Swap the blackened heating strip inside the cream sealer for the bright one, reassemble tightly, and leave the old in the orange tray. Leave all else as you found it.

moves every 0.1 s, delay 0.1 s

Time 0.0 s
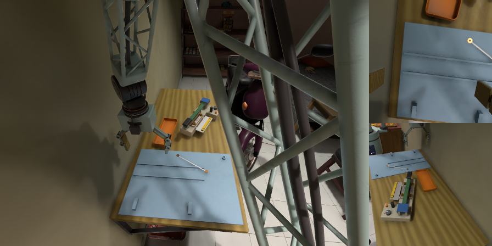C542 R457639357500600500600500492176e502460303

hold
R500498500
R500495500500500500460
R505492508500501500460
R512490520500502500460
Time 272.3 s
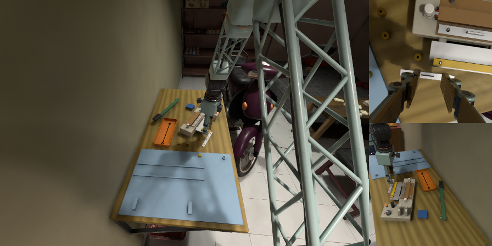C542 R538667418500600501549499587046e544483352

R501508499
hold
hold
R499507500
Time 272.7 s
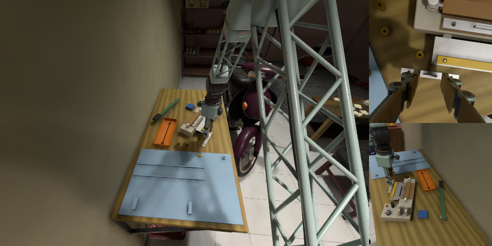C542 R539670417500600500549500587046e545486354

R499516500500499500500
R499521500
R500519500
R500513500
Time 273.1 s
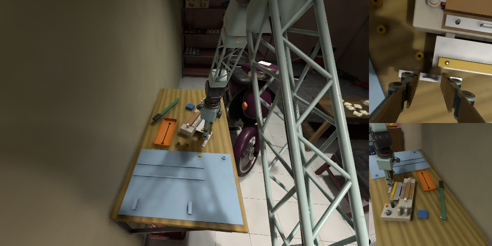C542 R539677417500600500548500588046e544489357

R500508500
R500504500
R500502500500500500476
hold
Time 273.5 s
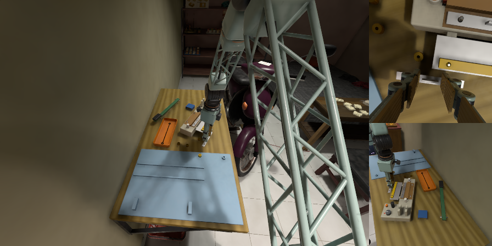C542 R539680417500600500548500588046e544492360

hold
hold
hold
R500496500
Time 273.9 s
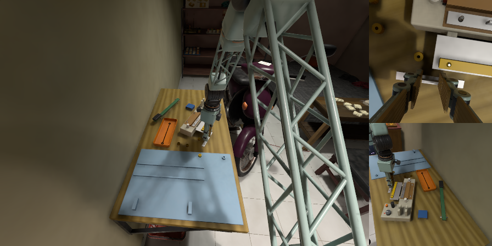C542 R539680417500600500548500588035e544492360

R500490501
R498475502
R495461506
R489452515
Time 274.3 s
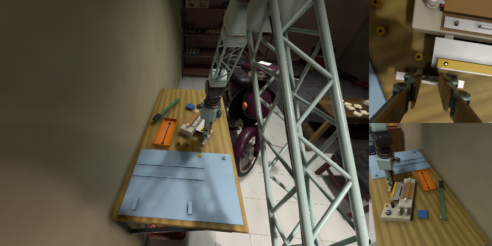C542 R538673418500600500548500588035e544489357

R482453526
R475463536
R469474543
R466487548501501500500
